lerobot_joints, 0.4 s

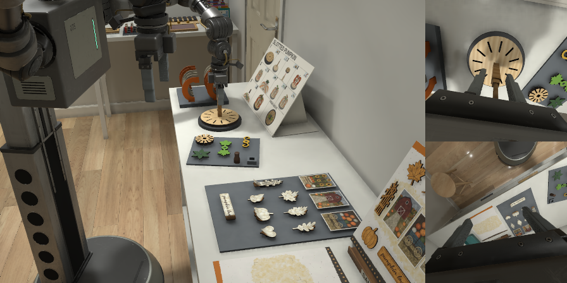R joints 150 40 -134 109 -78 41 146, 453 -358 442, 0 0 -100, 0 100 0, 110. L joints 98 47 -123 103 -62 0 -20, 490 367 100, 0 0 -100, 27 -96 0, 44. Torso joints 787. Base. Camera 708 -1208 783, -14 87 -48, 99 14 -2
{"right_j1.pos": 150.5, "right_j2.pos": 40.0, "right_j3.pos": -133.8, "right_j4.pos": 109.1, "right_j5.pos": -77.9, "right_j6.pos": 40.6, "right_j7.pos": 145.8, "right_grip.pos": 100, "left_j1.pos": 98.3, "left_j2.pos": 46.7, "left_j3.pos": -123.5, "left_j4.pos": 103.2, "left_j5.pos": -62.1, "left_j6.pos": -0.4, "left_j7.pos": -19.9, "left_grip.pos": 40, "t1.pos": 787.1, "forward.pos": 0.0, "left.pos": 0.0, "turn_left.pos": 0.0}

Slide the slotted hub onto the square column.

{"right_j1.pos": 150.5, "right_j2.pos": 40.1, "right_j3.pos": -133.8, "right_j4.pos": 109.2, "right_j5.pos": -77.9, "right_j6.pos": 40.5, "right_j7.pos": 145.9, "right_grip.pos": 100, "left_j1.pos": 99.4, "left_j2.pos": 47.0, "left_j3.pos": -123.2, "left_j4.pos": 104.0, "left_j5.pos": -63.2, "left_j6.pos": 0.3, "left_j7.pos": -19.4, "left_grip.pos": 40, "t1.pos": 787.2, "forward.pos": 0.1, "left.pos": 0.0, "turn_left.pos": 0.0}
